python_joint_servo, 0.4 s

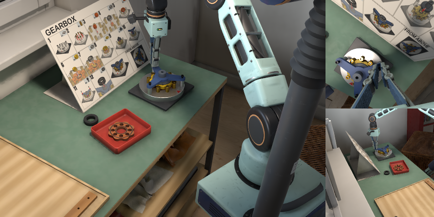R joints 19 52 14 64 -12 66 -74, 651 -129 89, 0 1 -100, 93 -37 0, 9. Torso joints 271. Base. Camera -346 660 903, 59 -50 -63, -62 -78 4
arm.servo_j([0.335, 0.906, 0.245, 1.109, -0.204, 1.148, -1.293])
arm.gripper.move(0.009)
torso.move(0.271)
base.move(0.000, 0.000, 0.000)

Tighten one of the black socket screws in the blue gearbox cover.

arm.servo_j([0.235, 0.896, 0.050, 1.106, -0.032, 1.140, -0.451])
arm.gripper.move(0.000)
